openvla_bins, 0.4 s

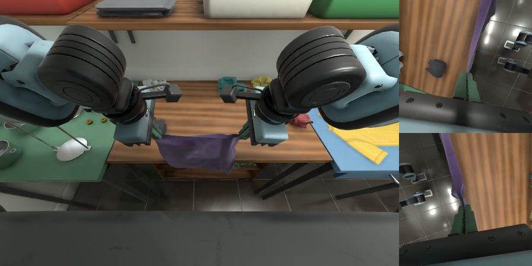R 120 3 357, -10 38 92, 3 -92 38, 2. L -114 3 355, 10 38 92, 3 92 -39, 2. Base. Head 0 54. Camera 1271, 0 -58 -81

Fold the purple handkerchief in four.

128 148 156 124 128 128 0 128 147 157 125 128 128 0 128 128 128 128 128
